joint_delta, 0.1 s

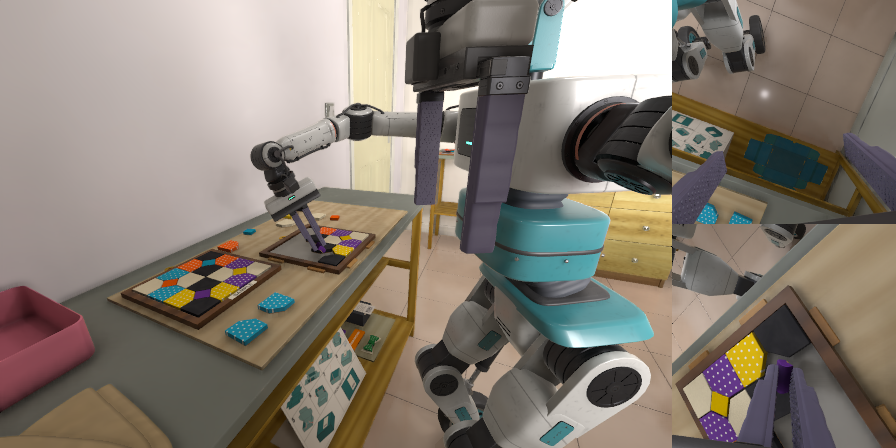R joints 96 15 -109 61 -65 99 -62, 479 -144 859, -39 -11 -91, 88 24 -41, 14. L joints 122 67 -84 118 120 -115 59, 321 299 1081, 0 0 -100, 0 100 0, 128. Torso joints 307. Base. Camera 440 590 1180, -2 -94 -34, -100 3 -4

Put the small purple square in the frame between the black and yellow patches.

R500503501500501501497495
